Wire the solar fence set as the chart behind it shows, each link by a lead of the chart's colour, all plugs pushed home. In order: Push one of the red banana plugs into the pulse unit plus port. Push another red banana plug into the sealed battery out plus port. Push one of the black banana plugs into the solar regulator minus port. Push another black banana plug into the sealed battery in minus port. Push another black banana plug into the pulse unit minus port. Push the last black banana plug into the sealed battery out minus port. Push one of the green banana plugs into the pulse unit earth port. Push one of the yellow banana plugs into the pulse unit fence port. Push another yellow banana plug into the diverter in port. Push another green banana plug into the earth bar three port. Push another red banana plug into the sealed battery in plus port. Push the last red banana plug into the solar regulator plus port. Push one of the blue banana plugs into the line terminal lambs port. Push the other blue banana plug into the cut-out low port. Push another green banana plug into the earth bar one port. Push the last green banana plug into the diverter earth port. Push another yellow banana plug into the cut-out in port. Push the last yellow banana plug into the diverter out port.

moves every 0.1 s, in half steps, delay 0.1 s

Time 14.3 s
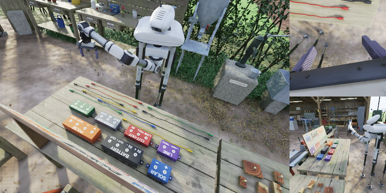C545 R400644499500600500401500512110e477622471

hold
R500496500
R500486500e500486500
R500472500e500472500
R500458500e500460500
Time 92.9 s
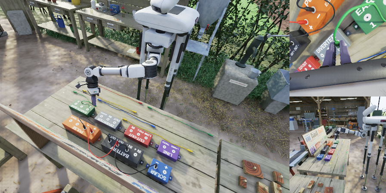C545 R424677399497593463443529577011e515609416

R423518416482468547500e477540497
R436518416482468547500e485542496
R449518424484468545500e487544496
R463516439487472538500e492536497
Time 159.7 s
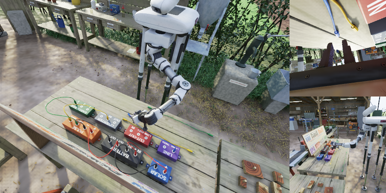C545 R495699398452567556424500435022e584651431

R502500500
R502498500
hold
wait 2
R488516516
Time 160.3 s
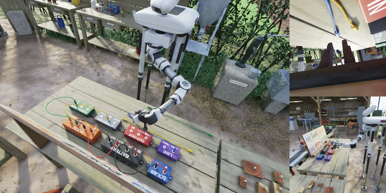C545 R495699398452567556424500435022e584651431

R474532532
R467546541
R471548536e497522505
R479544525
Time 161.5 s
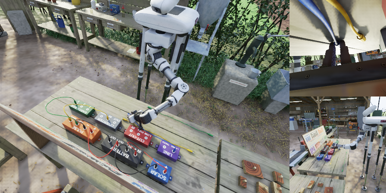C545 R488710406451567556424500435012e583657432

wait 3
R500488502
R500468500498500498500
R502444498488506500500
R508430499477512497500e516444496
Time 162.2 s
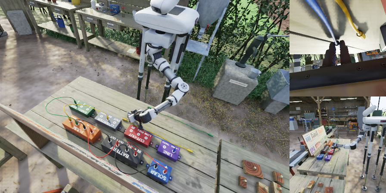C545 R488708407452568556424500435012e583656432

R520420495465520495500e520426497
R531416490457526494500e525414503
R548422481451528495500
R563432475451528495500
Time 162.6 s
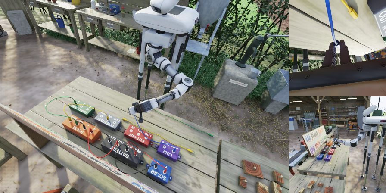C545 R491692406460580544416488446012e587642432

R576452469451528493500
R586470466451528493500
R589486461451528493500e553470557
R591494455451528493500e553480563
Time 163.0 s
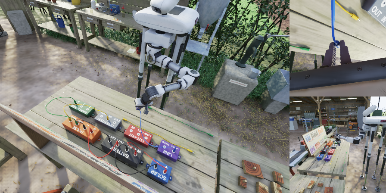C545 R504682401470592523408478467012e597631440

R581502442451528493500e544492556
R569508430451528493500e535504548
R547512417451528493500
R527516407449528493500
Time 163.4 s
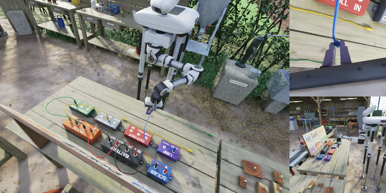C545 R523681388477597491403476498012e606629451

R504520402449528493500
R488522403449526495500
R475520411449526495500e493532491
R473518423451526495500e493530493
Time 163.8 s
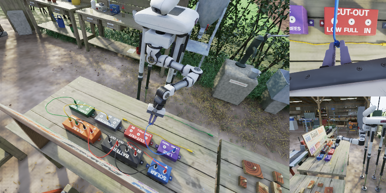C545 R525685369477590462404485524012e606635452

R474514443457524494500e493528495
R478514459467518497500
R487506478482510499500
hold
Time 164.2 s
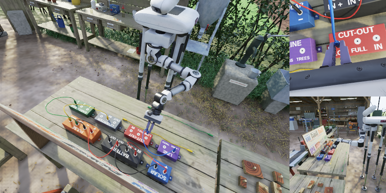C545 R521688357472576441409499542012e605641450

R498500500
hold
hold
hold
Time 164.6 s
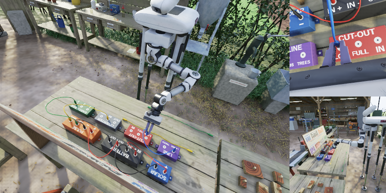C545 R520688356472575440410501543012e605642450

R502520502
R504538501
R502540498
R499524492
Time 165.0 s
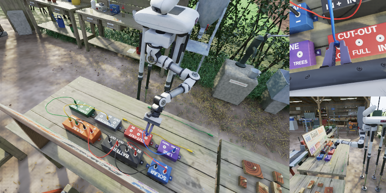C545 R520693356472575440410500543012e604644451

R497516492
R498514498
R500514500
hold
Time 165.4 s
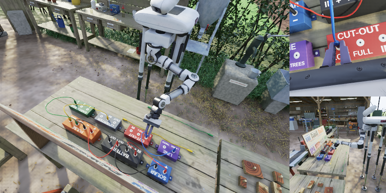C545 R520696355471574440410500543012e604647450

hold
hold
hold
hold
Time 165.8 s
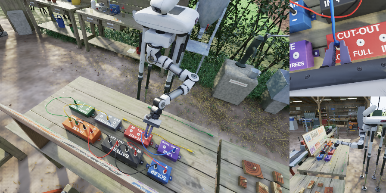C545 R520696355471574440410500543012e604647451

hold
R502516498
R502526498e498510500
R502532498e498510500
R502534498e498508498
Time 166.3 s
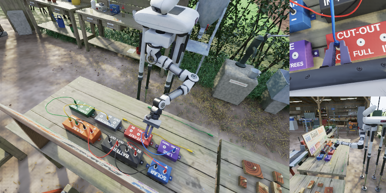C545 R520697355471574439410500543012e604648451

R502534498
hold
hold
hold
